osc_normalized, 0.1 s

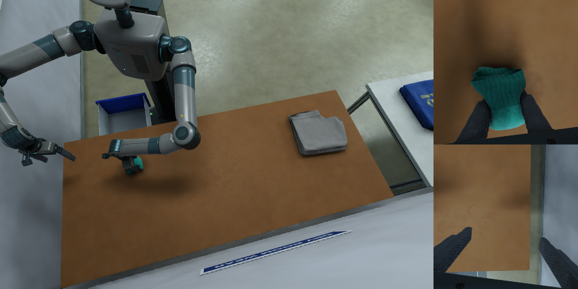R 637 -276 983, 0 0 -100, 24 -97 0, 124. L 562 49 840, 1 0 -100, -86 -51 -1, 43. Base. Camera 847 528 2034, -39 -4 -92, -18 98 4

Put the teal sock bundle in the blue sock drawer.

[0.000, 0.000, 0.000, 0.000, 0.000, 0.000, -0.93, -0.005, -0.001, 0.066, 0.000, 0.000, 0.000, 0.33, 0.000, 0.000, 0.000]
